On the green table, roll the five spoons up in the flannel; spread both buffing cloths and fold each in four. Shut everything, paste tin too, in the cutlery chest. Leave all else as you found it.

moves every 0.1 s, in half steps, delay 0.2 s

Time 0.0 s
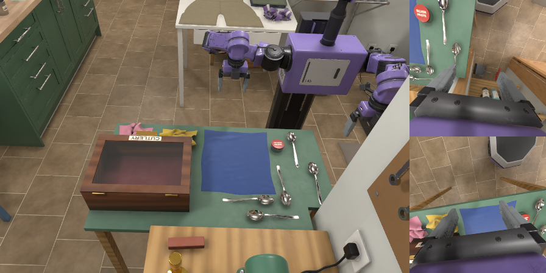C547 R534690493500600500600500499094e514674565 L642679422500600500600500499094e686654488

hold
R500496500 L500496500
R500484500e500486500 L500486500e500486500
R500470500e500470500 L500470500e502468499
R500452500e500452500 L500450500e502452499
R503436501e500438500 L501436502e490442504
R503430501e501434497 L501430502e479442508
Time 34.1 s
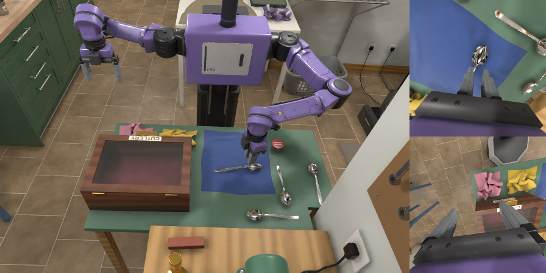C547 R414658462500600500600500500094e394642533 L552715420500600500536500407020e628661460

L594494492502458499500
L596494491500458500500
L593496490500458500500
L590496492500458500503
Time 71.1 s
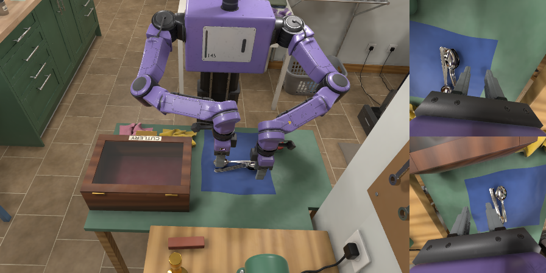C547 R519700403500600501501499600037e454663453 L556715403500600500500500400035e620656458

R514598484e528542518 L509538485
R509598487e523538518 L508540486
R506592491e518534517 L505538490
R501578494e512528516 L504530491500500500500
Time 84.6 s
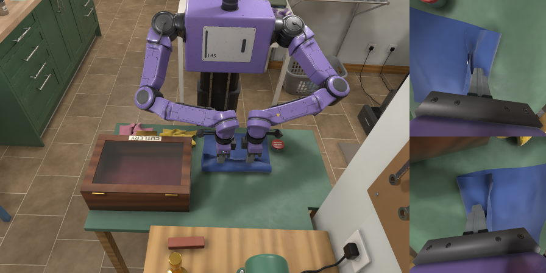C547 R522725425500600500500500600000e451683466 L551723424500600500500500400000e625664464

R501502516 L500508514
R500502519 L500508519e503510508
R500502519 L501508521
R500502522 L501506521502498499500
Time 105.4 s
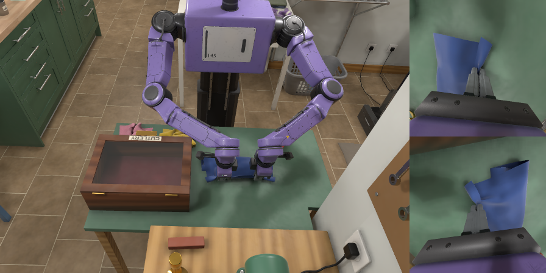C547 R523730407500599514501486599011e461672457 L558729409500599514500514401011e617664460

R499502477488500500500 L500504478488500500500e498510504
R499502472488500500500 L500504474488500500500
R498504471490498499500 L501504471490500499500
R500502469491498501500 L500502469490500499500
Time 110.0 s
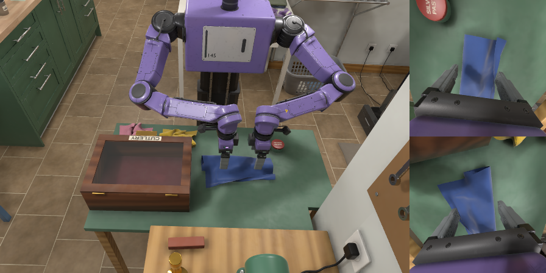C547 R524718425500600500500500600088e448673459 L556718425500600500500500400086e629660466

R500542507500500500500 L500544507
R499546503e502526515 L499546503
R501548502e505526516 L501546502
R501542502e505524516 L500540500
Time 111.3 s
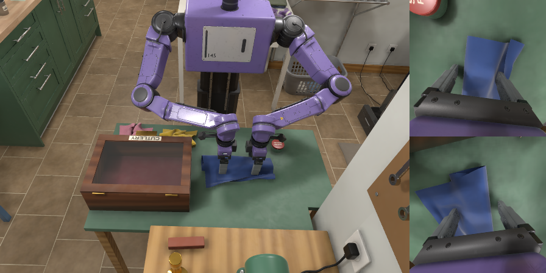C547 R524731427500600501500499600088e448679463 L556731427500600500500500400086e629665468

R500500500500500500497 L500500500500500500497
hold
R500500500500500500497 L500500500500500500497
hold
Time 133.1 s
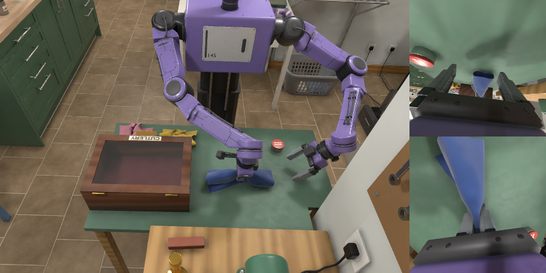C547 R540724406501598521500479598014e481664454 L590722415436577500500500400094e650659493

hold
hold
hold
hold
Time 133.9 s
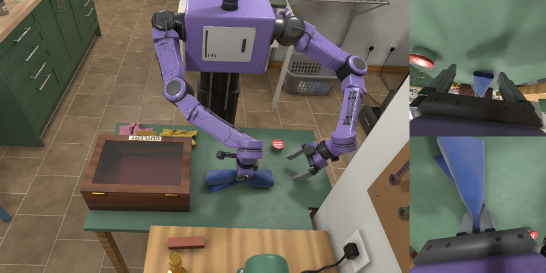C547 R540724406501598521500479598014e481664454 L590722415436577500500500400094e650659493

hold
hold
hold
hold
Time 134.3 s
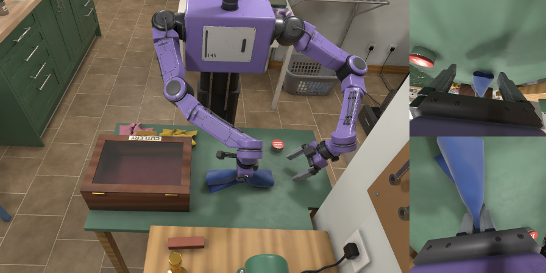C547 R540724406501598521500479598014e481664454 L590722415436577500500500400094e650659493

hold
hold
hold
hold
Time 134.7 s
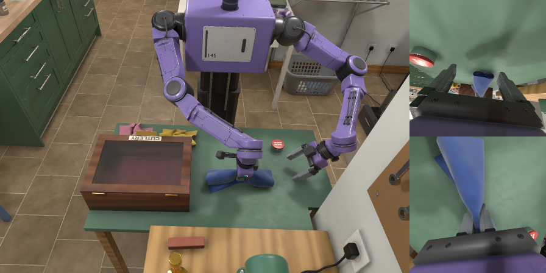C547 R540724406501598521500479598014e481664454 L590722415436577500500500400094e650659493

hold
hold
hold
hold
hold
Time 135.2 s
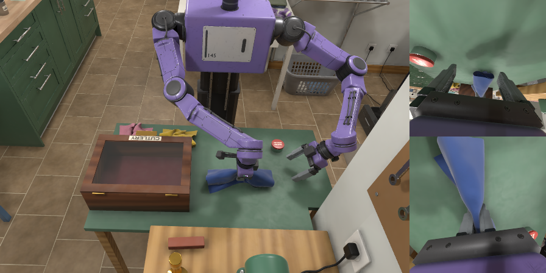C547 R540724406501598521500479598014e481664454 L590722415436577500500500400094e650659493

hold
hold
hold
hold
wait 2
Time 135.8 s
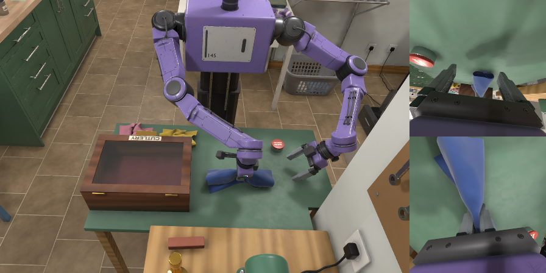C547 R540724406501598521500479598014e481664454 L590722415436577500500500400094e650659493

hold
hold
hold
hold
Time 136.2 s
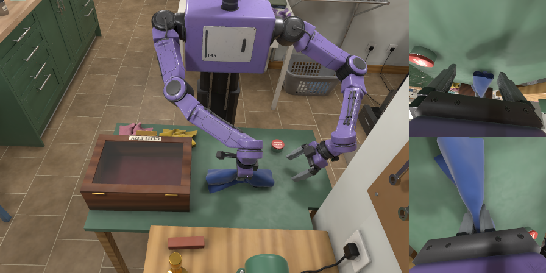C547 R540724406501598521500479598014e481664454 L590722415436577500500500400094e650659493

hold
hold
hold
hold
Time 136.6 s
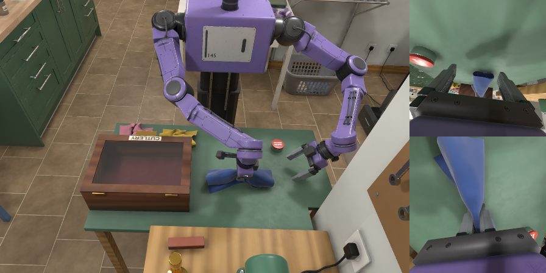C547 R540724406501598521500479598014e481664454 L590722415436577500500500400094e650659493

hold
hold
hold
hold
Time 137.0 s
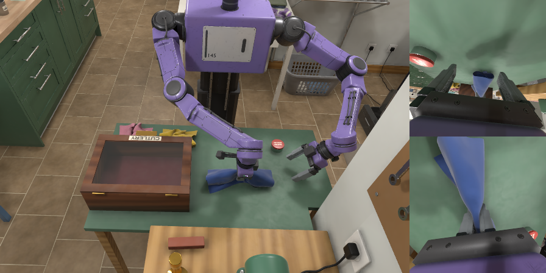C547 R540724406501598521500479598014e481664454 L590722415436577500500500400094e650659493

hold
R499496498494500499504
R498492497488500500500
R497488495481500500500
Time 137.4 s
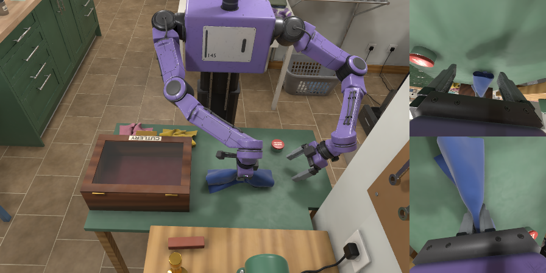C547 R540724406501598521500479598014e481664454 L590722415436577500500500400094e650659493

R496484493474500500500
R496484493469500500500
R497484492465500501500e453516501
R497488492465500501500
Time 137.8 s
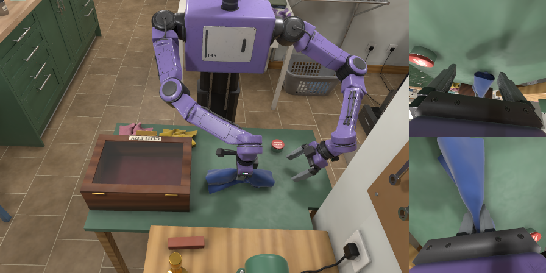C547 R540722405501599510500490599014e474665454 L590722415436576500500500400094e650659493

R498492489464500499500
R499494487464500499504
R500496486462500500504
R499496484462500500500e474512504
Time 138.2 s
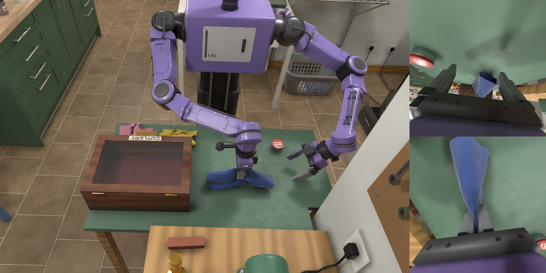C547 R539720404500600491500509600011e468667454 L590722415436576500500500400094e651660493

R501496483462500500500e478514507
R500496481464500499504
R500496481462500500500
R499496479462500500500
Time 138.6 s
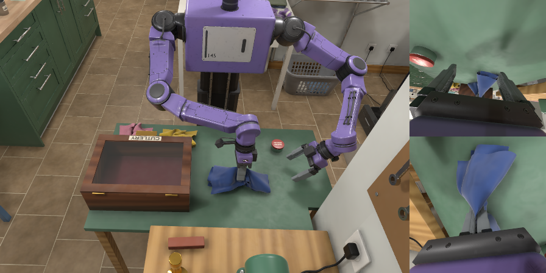C547 R539720401500596471500529596006e464669455 L590722415436576500500500400094e651660493

R499496479462500500500
R499496479462500500500e486508504
R500498481462500500500e487510506
R500502481462500500500e490512506
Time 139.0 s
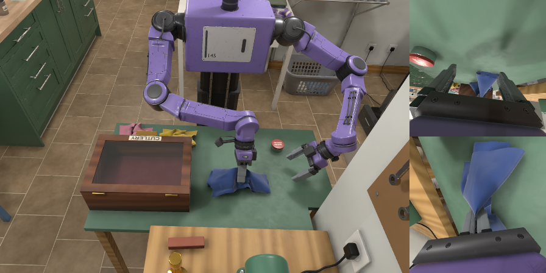C547 R539719398500588452500548588006e461669455 L590722415436577500500500400094e651660493

R502504480462500500500e493510507
R500508478462500500500e494508506
R500510478462500500500e497510507
R499512479462498500500
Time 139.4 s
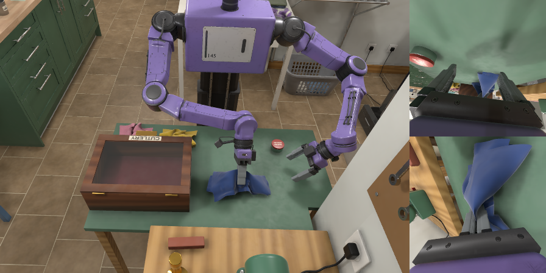C547 R539720395500576435501565576006e460671456 L590722415436577500500500400094e651660493

R500516481464498499500e501504502
R498520482467500500500e506498498
R499522484471500499500e512494497
R500522486477500501500e514494496
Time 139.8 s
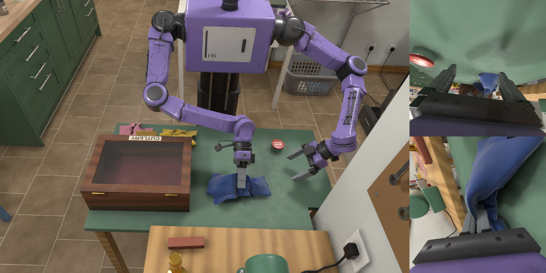C547 R539722391500562421500579562006e460672457 L590722415436577500500500400094e651660493

R501518490483500499500e514494496
R500514493488500500500
hold
hold
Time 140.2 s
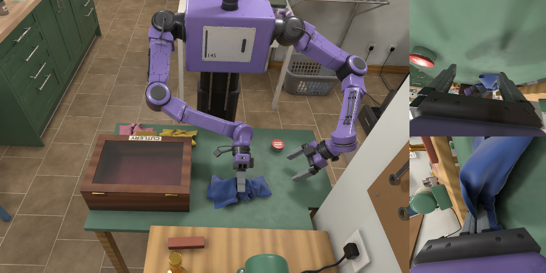C547 R539724389500551414501586551006e462671456 L590722415436577500500500400094e651660493

hold
hold
L499500498
hold
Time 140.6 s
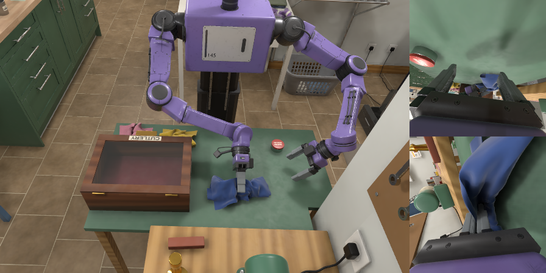C547 R539724389500548413501587548006e462671456 L590722415436577500500500400094e651660493

hold
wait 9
R498504501506500501510
R499496503506500501517e497484492
R499494510510498501500e494476487
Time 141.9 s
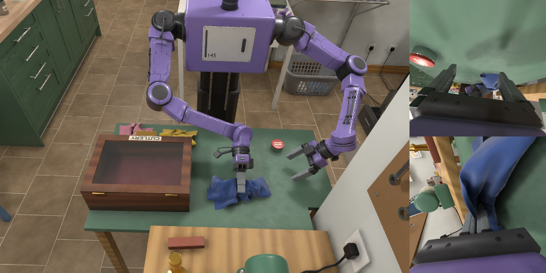C547 R539724389500548412501588548007e462671456 L590721416436577500500500400094e651660493

R501488516511498502509e493474485
R500482526513500501500e489480490
R499480536515500502503
R500476540517500501500
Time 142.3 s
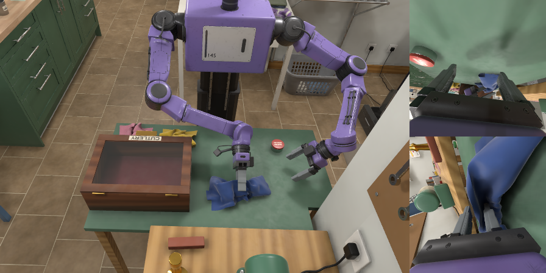C547 R539722390500552414500586552030e461667454 L590722415436577500500500400094e651660493

R499476543519500500500
R500476540519500500500
R500476538519500500500
R501476535523500499500e490496499
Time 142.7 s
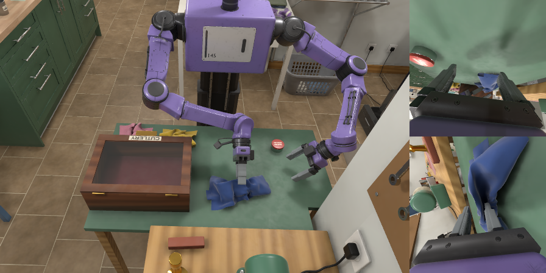C547 R539719397500559419500581559033e458666454 L590721415436577500500500400094e651660493

R500476533529502501500e492494498
R499478532533502500500e494494499
R500476531536500501500e498492497
R499476529538500500500
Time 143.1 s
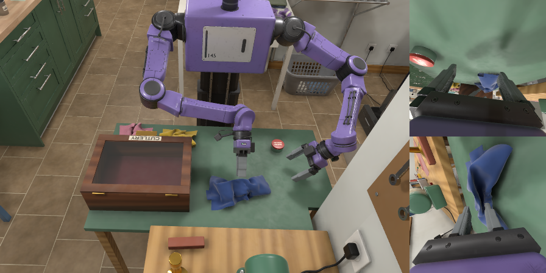C547 R539715402500569428500572569033e457665453 L590722415436576500500500400094e651660493

R501476528538500500500
R500474526538500500500
R502474525538500500500
R500474522536500501500e509482492
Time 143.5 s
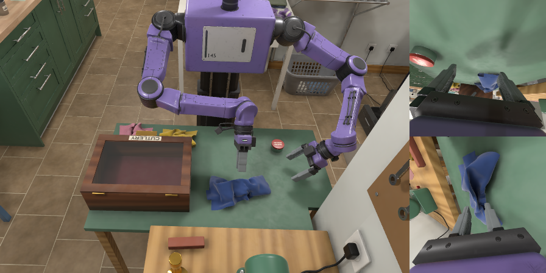C547 R539711407500582443500557582033e457662452 L590722415436576500500500400094e651660493

R500476519533500500500e510488494
R500480514529500501500
R501484509522500500500
R500490504
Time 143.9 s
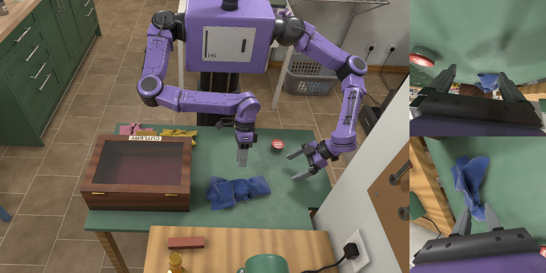C547 R539707410500592460500540592033e458660451 L590722415436577500500500400094e651660493

hold
hold
hold
hold
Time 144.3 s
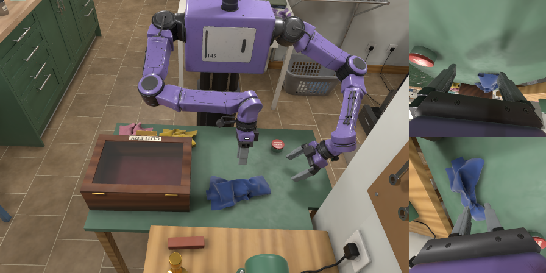C547 R539706411500594467500533594033e459659451 L590722415436577500500500400094e651660493

R498498497502506499503 L500496500501500497500
R496496493502514496500 L497492499500500496495
R491492487505522492500 L496486498499500491500
R488492481506530491500e502496499 L494482494500500488496
R483492477505536490500e499494498 L492480491500500486500
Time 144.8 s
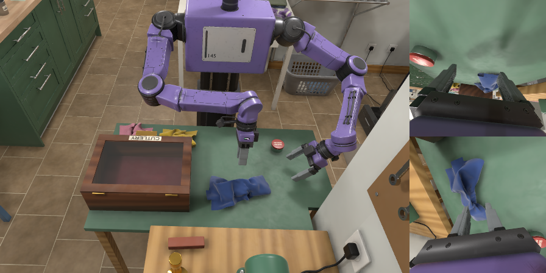C547 R539705410499595468504532595036e459658451 L590721415437577500500500400089e651659493

R482492476507540488500e499494498 L489478490500500486496
R481492474507540488503e497496499 L486478490500500486500
R482494471507542488500e499494498 L485480488499500484496
R483496473507540488500e499496498 L484480486499500484500
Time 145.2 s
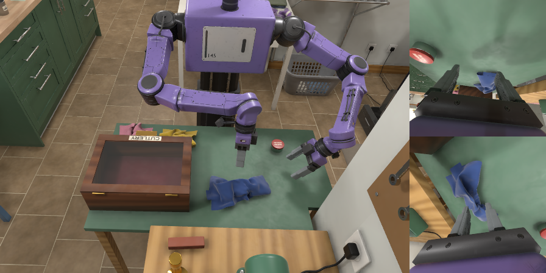C547 R537704407499596471524528593036e458658450 L588718414442582500500500400081e650658490

R482498471507542488500e499496498 L483482485499500484496
R480498472507542488500e497496499 L483482485499500484500
R480498472507542488500e497496499 L482486483500500486497
R479498471507542488500e497496499 L482488483499500484500
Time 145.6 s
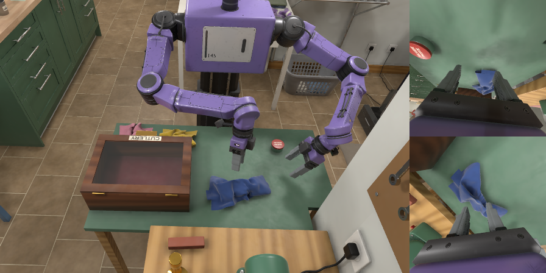C547 R534703402499597475546522586039e458657450 L586715412450586500500500400073e649657487

R479500471507540488503e497496499 L481490481499500484500
R479502471505542490500e499496498 L478492481501500483500
R478506469506542491500e502496499 L477492479500500481497
R476510470505542492500e503498498 L475494476500500481500
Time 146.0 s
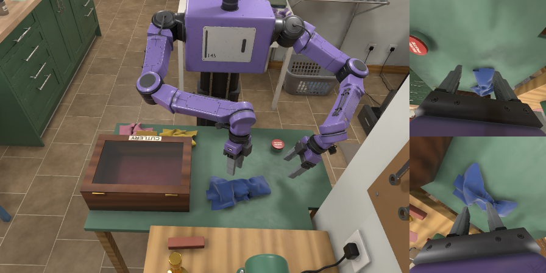C547 R531703398500598479565516574042e458656450 L583713409457590500500500400070e646657482

R475514468506542494500e504498500 L474494474499500479500
R475520468506542494500e506502501 L471494473499500479500
R475524468506542494500e507502500 L470494472499500479496
R473528469505544492500e507506500 L466494469499500479500
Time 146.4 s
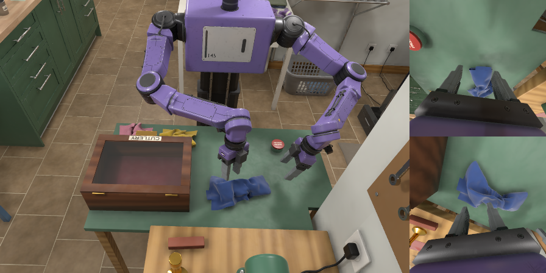C547 R527705393499598483581511557042e459656450 L579712405467594500500500400067e641657476

R472530468505544492500e507506500 L466496465500500478500
R471534466505544492500e508508502 L463496464500500478500
R471536466506542494503e513506501 L463498464499500479500
R473536469506538494500e513506501 L463496464500500481500
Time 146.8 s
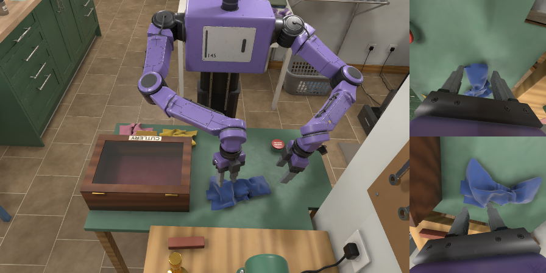C547 R523709388499599486593506537042e460657450 L574711400478597500500500400063e634657468

R476534473504536495500e513506501 L467498467499500484497
R481528477502530496500e511506502 L471498473499500487500
R484522482502522496500 L478498481498500489500
R491514489501514497500 L485498488
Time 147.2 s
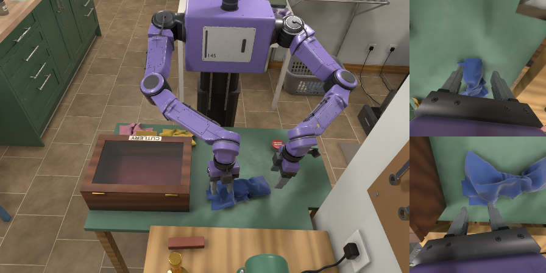C547 R519715383500599489599502516045e462658450 L568711395488599500500500400060e625656461

L494500494500500496500
hold
L500500500
hold
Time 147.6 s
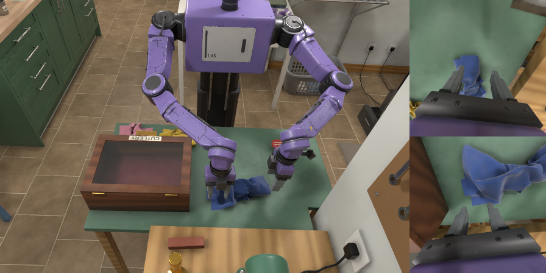C547 R518717381500599490600500508045e463658450 L566711393492600500500500400060e622655459

hold
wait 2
R500506500501500502497
R502514499503502501500
R503524498503504501500
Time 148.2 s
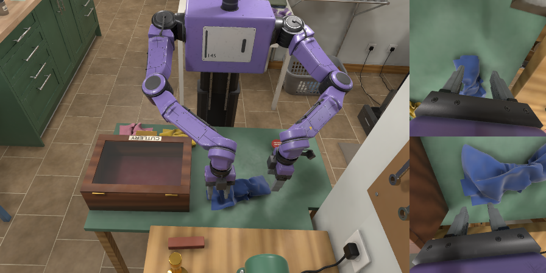C547 R517718381500599490600501508042e463658450 L566711393492600500500500400060e622655459

R502534496504506500497
R504540495504508500500
R504544495504508500500
R504542495504508500500
